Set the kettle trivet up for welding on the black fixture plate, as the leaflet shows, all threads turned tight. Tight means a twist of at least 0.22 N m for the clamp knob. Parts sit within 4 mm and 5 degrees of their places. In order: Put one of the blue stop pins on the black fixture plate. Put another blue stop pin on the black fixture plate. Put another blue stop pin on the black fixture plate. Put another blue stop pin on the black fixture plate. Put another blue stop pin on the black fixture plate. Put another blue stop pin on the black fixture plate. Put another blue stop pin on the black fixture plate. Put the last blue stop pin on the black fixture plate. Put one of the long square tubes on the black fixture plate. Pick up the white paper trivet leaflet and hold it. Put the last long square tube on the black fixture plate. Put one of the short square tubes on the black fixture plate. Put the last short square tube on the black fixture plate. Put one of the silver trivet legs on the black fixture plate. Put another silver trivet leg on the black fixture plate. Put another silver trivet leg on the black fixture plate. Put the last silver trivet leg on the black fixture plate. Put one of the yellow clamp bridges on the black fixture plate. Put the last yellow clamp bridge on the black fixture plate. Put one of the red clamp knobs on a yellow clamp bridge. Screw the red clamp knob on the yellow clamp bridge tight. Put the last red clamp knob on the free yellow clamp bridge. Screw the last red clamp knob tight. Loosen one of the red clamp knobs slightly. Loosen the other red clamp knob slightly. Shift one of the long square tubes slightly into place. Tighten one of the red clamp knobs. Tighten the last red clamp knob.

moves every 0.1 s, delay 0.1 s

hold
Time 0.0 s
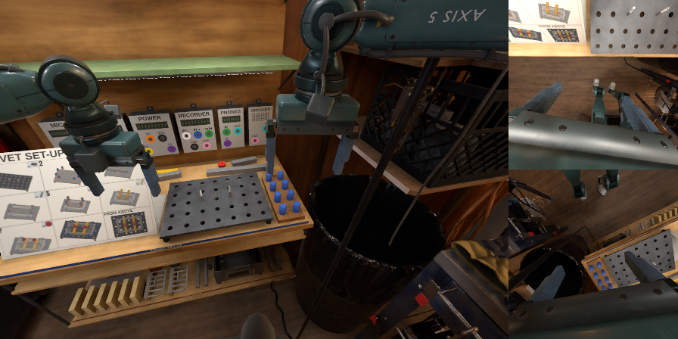C536 R520552324500600500400500501110e588497290 L433570327501600500600499498110e377525277 E501537

L500498500
L500495500
L500495500
hold
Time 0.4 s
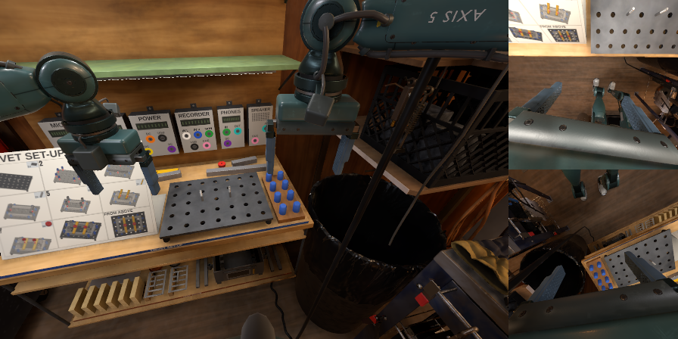C536 R520552324500600500400500502110e588497290 L433568327501600500600499498110e377525277 E501537

hold
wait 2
L502501502501501499500
L504502506503502498500
L506503509505504497500
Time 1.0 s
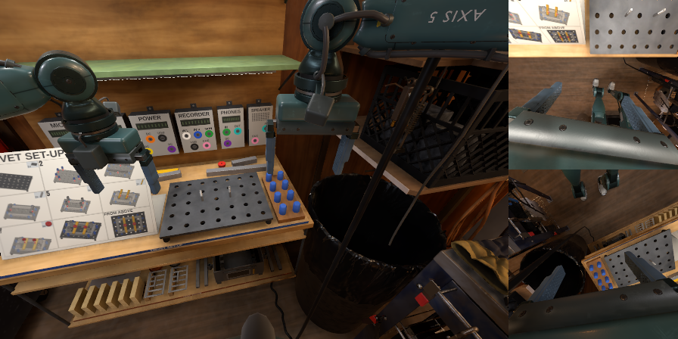C536 R520552324500600500400500502110e588497290 L434569328502600502600498497110e377525277 E501537

L508504512508506496500e498509500
L510503516510507495500e498510500
L512503519512508494500e498511500
L513501522515509494500e497514499
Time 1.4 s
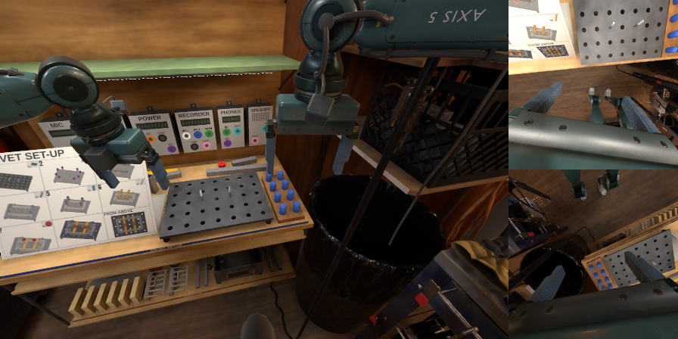C536 R520552324500600500400500501110e588497290 L438570335510598516599492485110e377529278 E501537

L514499525517511493500e497514498
L516496526519512493500e496517497
L516492528522513494500e496516496
L515488529525514494500e495518495
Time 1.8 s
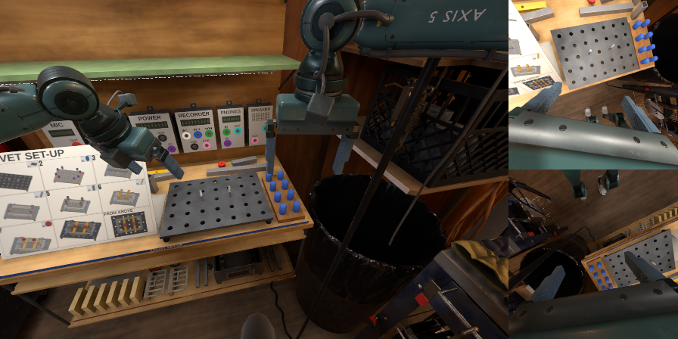C536 R520552324500600500400500502110e588497290 L444569345523590537594489468110e376534277 E501537

Re500497500 L514482528528514495500e495519493
Re500498499 L512477526530514497500e495518491
L510471524533514499500e495519490
L508465520535513500500e495519488
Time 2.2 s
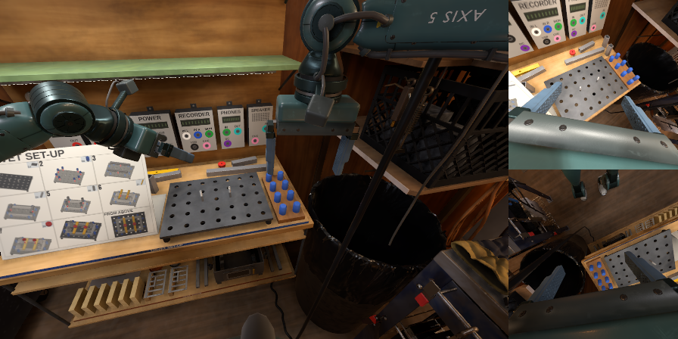C536 R520552324500600500400500502110e588497290 L450560357539566564584503446110e374542274 E501537

L504461515537512502500e494519485
L497461509538511506500e492515481
L488463502538508509500e491512477
L479463496538506512500e489508470
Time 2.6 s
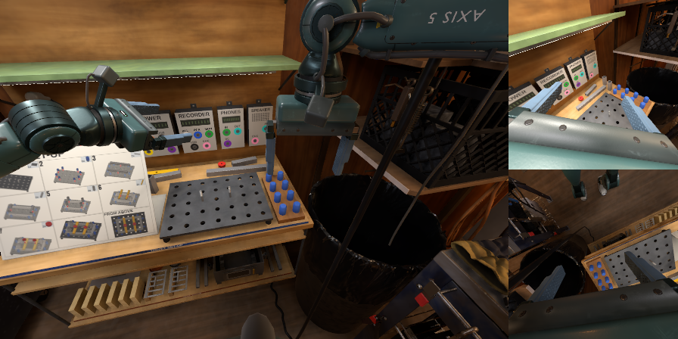C536 R520552324500600500400500502110e588497290 L449541362550521584571546446110e370550265 E501537

L472462490538504517500e488498466
L470459483540502523500e487489462
L476458476540502529500e490483464
L488461470539504534500
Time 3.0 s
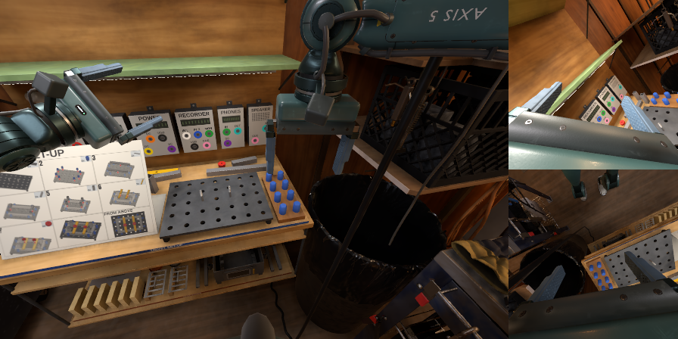C536 R520552324500600500400500502110e588497290 L437524355554487583544588485110e365546249 E501537

L502470466537507539500
Re500500500 L515484463534511543500e498469477
L524499462530515546500e500466481
L532516460527519550500e503461487
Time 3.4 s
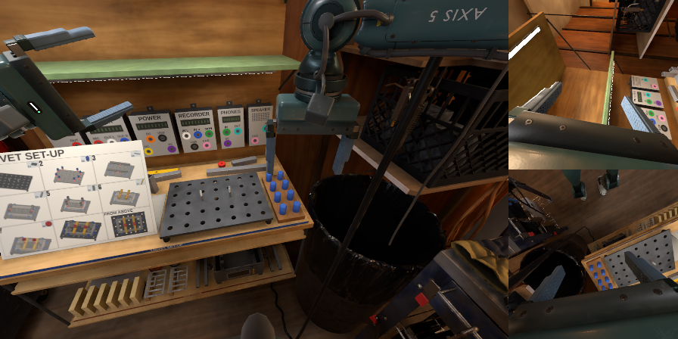C536 R520552324500600500400500502110e588497290 L442516339575489565485593533110e364533239 E501537

L531528461523522549500
L526538464518524547500
L518545467514525546500e510463504
L509548469511526545500e511467509
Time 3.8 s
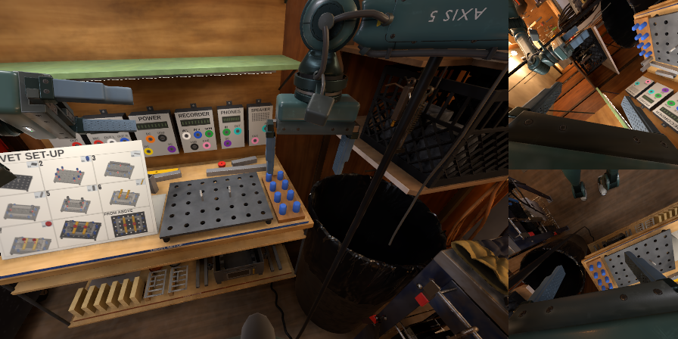C536 R520552324500600500400500502110e588497290 L453532323586534538449551570110e367515238 E501537

L501548472508526543500e512469513
L493544475506526540500e514471516
L487539479504525537500e515474517
L483532484503524534500e515477519
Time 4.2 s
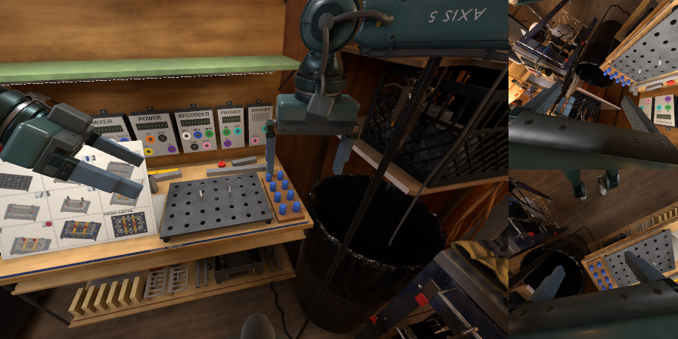C536 R520552324500600500400500502110e588497290 L451550313565575516459516590110e371506242 E501537

L482526488502522531500e515481520
L482520492501520528500e513485519
L483514495500517524500e513488518
L485509497500515520500e511490515
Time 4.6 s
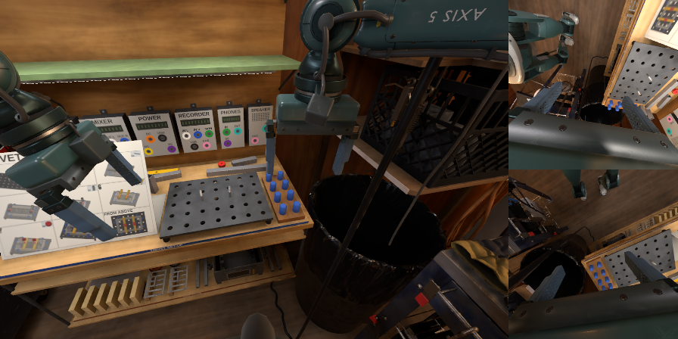C536 R520552324500600500400500502110e588497290 L442561308524597502491500600110e379496252 E501537

L487507499500513517500e509492513
L490505500500510514500e508494512
L493503500500507510500e506496508
L495501500500504506500e503497504
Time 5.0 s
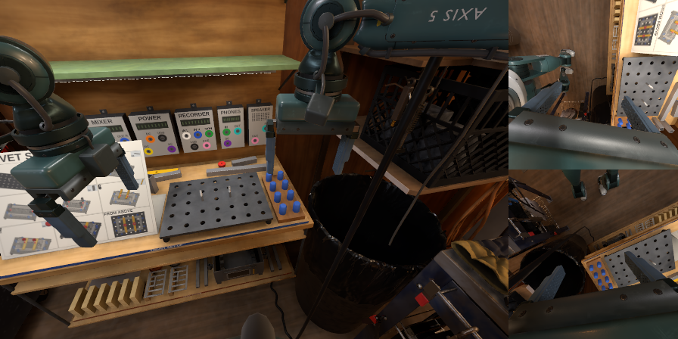C536 R520552324500600500400500502110e588497290 L438563307502600500507500600110e382493257 E501537

L498500500500502503500e501499502
Le501500501
hold
hold
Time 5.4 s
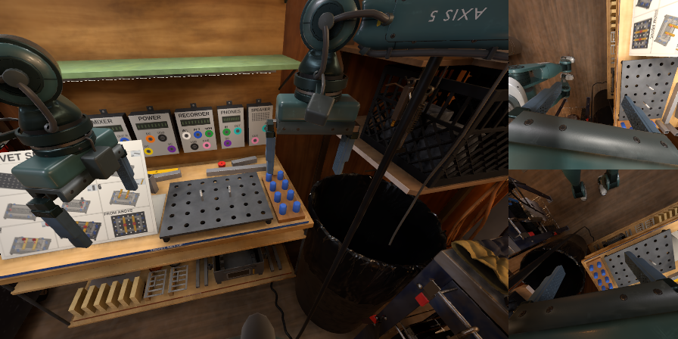C536 R520552324500600500400500502110e588497290 L437563307500600500509500600110e383493258 E501537

R495501499504509501460 L494510494
R490502499509519501460 L487521487
R485503500512527501460 L482528481
R481505503512532502460 L479532478
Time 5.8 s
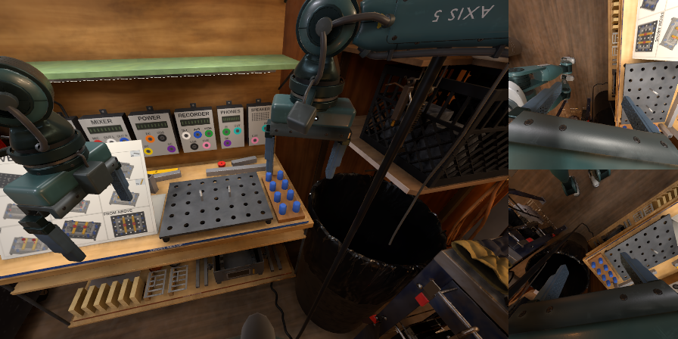C536 R517553323500600509402498521091e587495288 L433569304500600500509500600110e380496256 E501537

R477508508511537503460 L478534477
R474512513510542504460e462483502 L479533478500499500500
R471515519508545504468e451488506 L481529480
R469518525505546503500e444498511 L485524484500500500500
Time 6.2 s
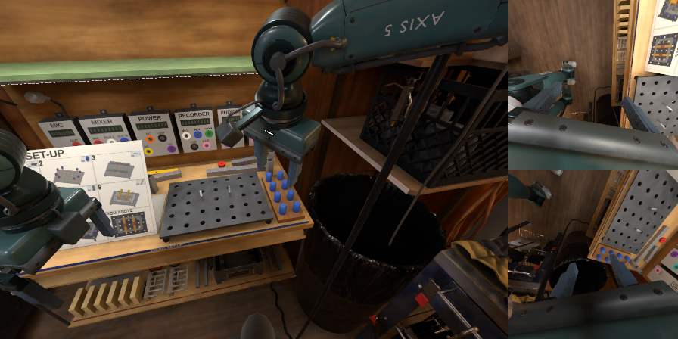C536 R507558328506597524430487571055e575488288 L424584294500600500508500600110e369513247 E501537

R469522529503547503500 L492513492
R471524532502547503500 L498504498
R475526534502545503500
R477527534501543504500
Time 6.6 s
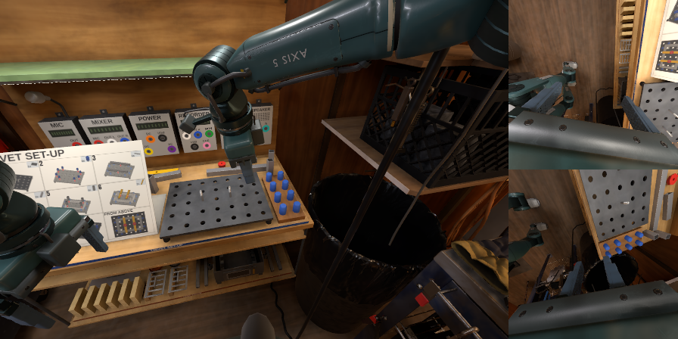C536 R492569343519596518502481598037e544495296 L422589291500600500509500600110e364527242 E501537

R481527533500539505500e469548521
R486526531500535505500e479555521
R493524526499529505500e482548514
R496520520498522504500
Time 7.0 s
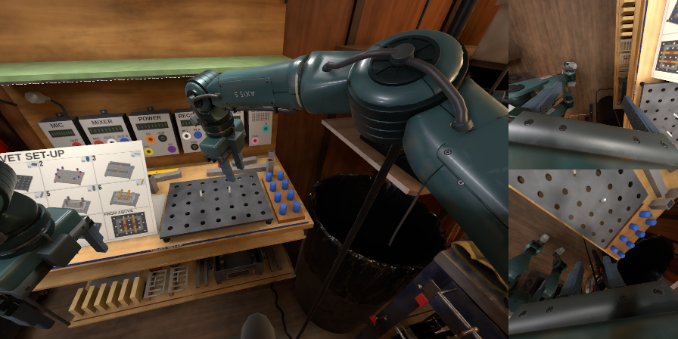C536 R485580356519598507553484583037e532517304 L422589291500600500509500600110e364527242 E501537

R498511511499512503500
R499504503500504501500
hold
R501500500
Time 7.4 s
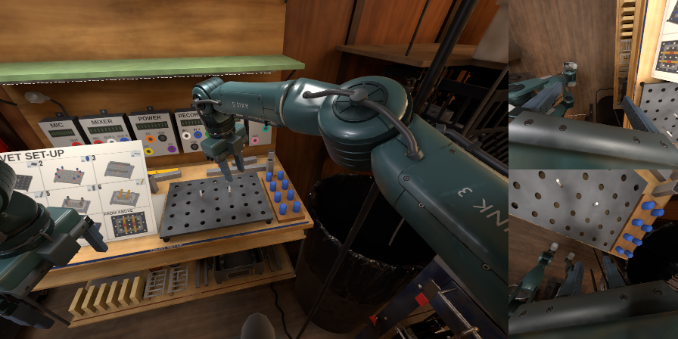C536 R484583359517598504562486577037e529522304 L422589291500600500509500600110e364527242 E501537

hold
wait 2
R501500500 B500501500
R503500500 B500502501
R504500500 B500503501
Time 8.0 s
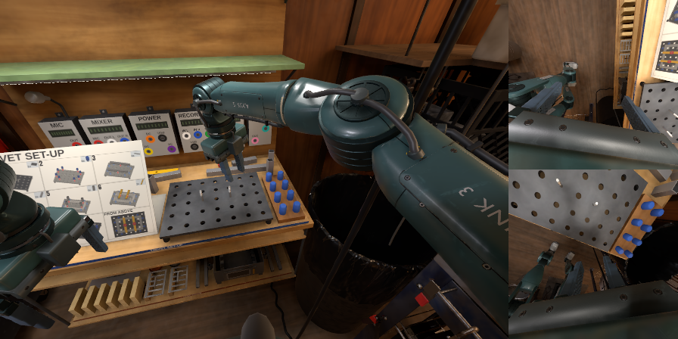C536 R485583359517598504562486577037e530521304 L422589291500600500509500600110e364527242 E501537

R505500500 B500504502
R507500500500501500500 B500505502
R508500500 B501505503
R509500500 B501506503
